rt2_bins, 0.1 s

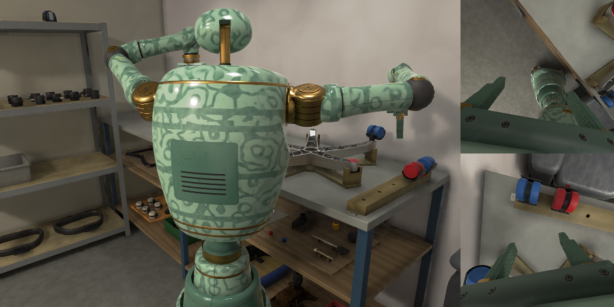R 458 -571 183, -1 -9 -100, -99 17 -1, 76. L 402 224 323, 0 0 -100, -3 -100 0, 110. Base. Camera -920 -275 495, 92 24 -29, 25 -97 -2

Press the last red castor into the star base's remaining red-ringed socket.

0 118 124 126 130 126 114 80 128 128 128 128 128 128 0 128 128 128
